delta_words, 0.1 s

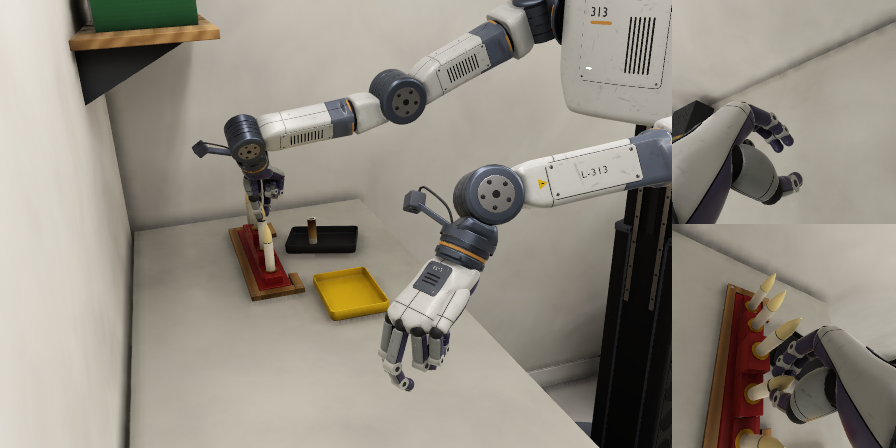R -193 503 1321, -1 100 0, 16 0 99, 11, tips 14 33 123, 23 59 125, 7 60 125, -10 43 56, -22 42 51. L 74 458 651, 0 100 0, 77 0 64, 32, tips 15 -23 125, 24 -70 125, 6 -71 126, -10 -40 66, -22 -39 60. Base. Camera 648, -2 38 93, 100 5 0

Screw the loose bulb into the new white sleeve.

R up 1 tipaway 0 close 11t502509498i500496499m500496498r500499501l500500500 L right 0 open 1t500501500i500500500m500499500r500500500l500500499 B500500500
